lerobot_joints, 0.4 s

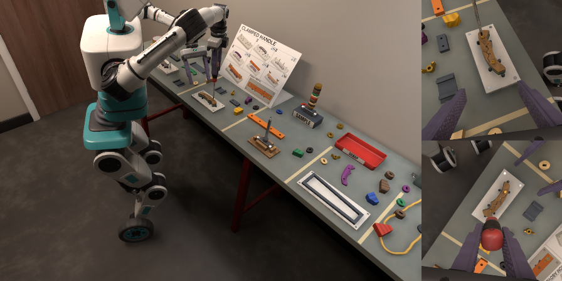R joints 127 -2 -119 74 -46 77 96, 461 37 209, 0 0 -100, 57 82 0, 33. L joints 74 71 -84 119 101 -54 -35, 415 178 70, 14 -56 -82, -97 -25 0, 90. Torso joints 321. Base. Camera 155 -1097 889, 19 69 -70, 98 -21 5
{"right_j1.pos": 126.5, "right_j2.pos": -1.8, "right_j3.pos": -118.8, "right_j4.pos": 74.2, "right_j5.pos": -45.7, "right_j6.pos": 76.9, "right_j7.pos": 95.6, "right_grip.pos": 26, "left_j1.pos": 73.6, "left_j2.pos": 71.4, "left_j3.pos": -83.8, "left_j4.pos": 118.9, "left_j5.pos": 100.6, "left_j6.pos": -54.2, "left_j7.pos": -35.4, "left_grip.pos": 71, "t1.pos": 321.2, "forward.pos": 0.0, "left.pos": 0.0, "turn_left.pos": 0.0}

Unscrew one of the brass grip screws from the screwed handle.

{"right_j1.pos": 131.6, "right_j2.pos": -4.5, "right_j3.pos": -126.2, "right_j4.pos": 75.0, "right_j5.pos": -36.9, "right_j6.pos": 72.8, "right_j7.pos": 133.1, "right_grip.pos": 0, "left_j1.pos": 73.6, "left_j2.pos": 71.4, "left_j3.pos": -83.8, "left_j4.pos": 118.9, "left_j5.pos": 100.6, "left_j6.pos": -54.2, "left_j7.pos": -35.4, "left_grip.pos": 71, "t1.pos": 321.5, "forward.pos": 0.0, "left.pos": 0.0, "turn_left.pos": 0.0}
